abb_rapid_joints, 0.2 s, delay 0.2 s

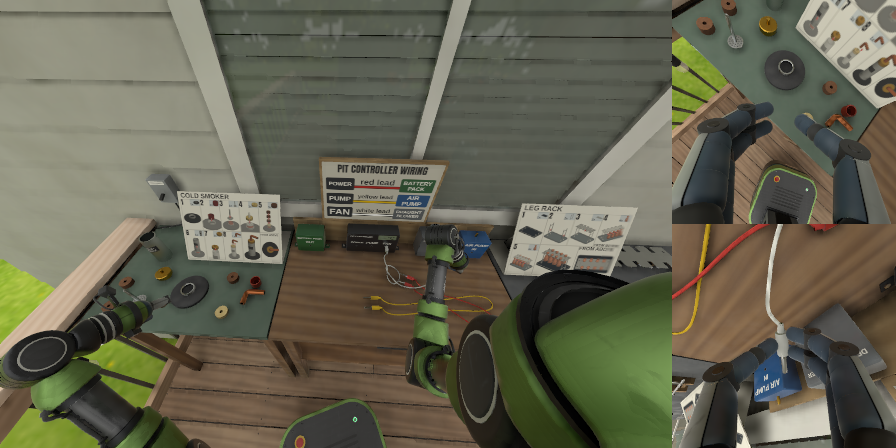R joints 34 10 106 -42 -106 -68, 448 -568 104, 32 -33 -89, 86 49 13, 9, tips 0 -15 145, 12 11 146, -12 11 146. L joints 36 4 132 58 -105 92, 497 369 231, 57 8 -82, 30 -95 12, 23, tips 0 20 145, 12 -20 147, -12 -20 147. Torso joints 677. Base. Head -17 46. Camera 110 -24 824, 66 -21 -72, -30 -95 0
T_ROB_R: MoveAbsJ [34.0,10.2,105.7,-41.8,-105.9,-68.2], vmax, fine, tool0;
T_ROB_R: g_MoveTo 8.8;
T_ROB_R: Set_thumb [0.0,-15.0,144.7];
T_ROB_R: Set_index [11.5,10.9,146.5];
T_ROB_R: Set_middle [-11.5,10.7,146.4];
T_ROB_L: MoveAbsJ [36.5,4.0,131.5,57.6,-105.1,92.2], vmax, fine, tool0;
T_ROB_L: g_MoveTo 23.2;
T_ROB_L: Set_thumb [0.0,20.4,145.1];
T_ROB_L: Set_index [11.5,-19.8,146.6];
T_ROB_L: Set_middle [-11.5,-19.8,146.6];
Set_torso [677.2];
Set_base [0.0,0.0,0.0];
Set_head [-17.3,45.9];

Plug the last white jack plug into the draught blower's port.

T_ROB_R: MoveAbsJ [31.4,13.8,101.4,-47.5,-101.9,-84.9], vmax, fine, tool0;
T_ROB_R: g_MoveTo 0.0;
T_ROB_R: Set_thumb [0.0,-8.6,142.5];
T_ROB_R: Set_index [11.5,6.0,145.1];
T_ROB_R: Set_middle [-11.5,5.4,144.3];
T_ROB_L: Set_thumb [0.0,20.7,145.2];
T_ROB_L: Set_index [11.5,-20.0,146.1];
T_ROB_L: Set_middle [-11.5,-20.0,146.1];
Set_base [0.1,0.0,0.0];
